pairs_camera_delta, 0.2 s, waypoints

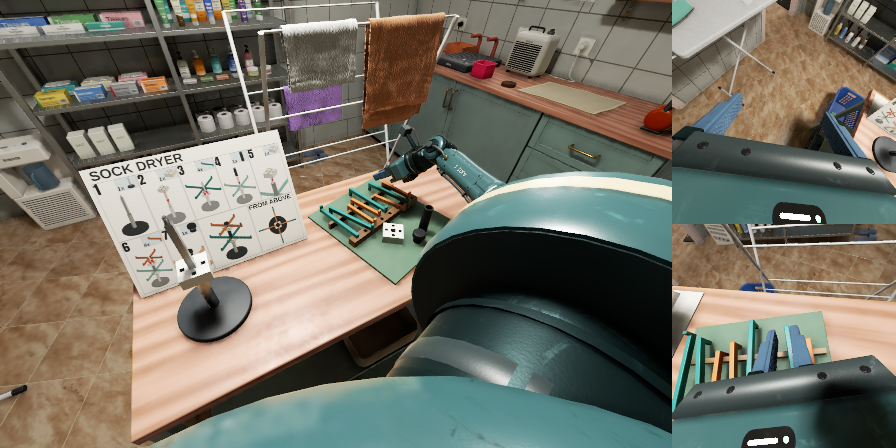R 135 -150 835, -57 12 81, 66 -52 54, 19. L -560 259 56, -62 15 77, 59 -55 59, 110. Base. Head -43 44. Camera 553, 0 -72 -69

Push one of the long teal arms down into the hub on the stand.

R: position x=-6 y=+7 z=+17 rotation rx=+0.0 ry=-0.3 rz=-0.4 | L: position x=+0 y=+0 z=+0 | base forward=+0 left=+0 turn_left=+0.0
